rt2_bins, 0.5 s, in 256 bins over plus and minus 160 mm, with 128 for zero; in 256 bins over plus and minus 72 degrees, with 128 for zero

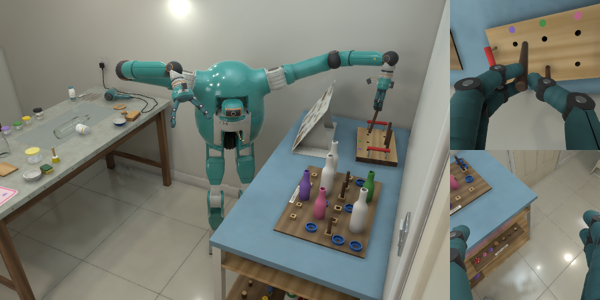R 532 -200 348, 72 27 -65, 35 -94 0, 126, tips 0 -75 146, 12 74 147, -12 74 147. L 261 709 242, 14 -10 -99, -80 57 -17, 3, tips 0 10 145, 12 -10 146, -12 -9 147. Base. Camera 1930 -146 1037, -86 5 -51, 7 100 -1

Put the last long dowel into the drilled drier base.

0 128 128 128 128 128 128 0 128 128 128 128 128 128 128 128 128 79 198 123 141 132 145 255 128 128 128 128 128 128 128 128 128 128 128 128
